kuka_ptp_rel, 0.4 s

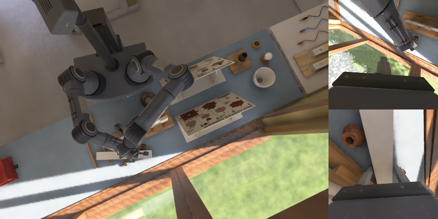R joints -16 74 9 74 -56 56 -17, 538 -34 25, 8 -27 -96, 97 -19 14, 64. L joints 15 36 68 80 135 -69 74, 521 12 448, 32 -42 -85, -31 80 -52, 0. Torso joints 589. Base. Camera 503 214 1520, -13 3 -99, 23 97 0

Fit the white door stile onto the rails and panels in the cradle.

R: PTP_REL {A1 0.02, A2 -0.07, A3 -0.02, A4 0.02, A5 0.01, A6 0.07, A7 -0.07}
R: GRIP(23.8)
L: PTP_REL {A1 0.05, A2 0.01, A3 0.02, A4 0.04, A5 0.07, A6 0.02, A7 0.03}
L: GRIP(40.0)
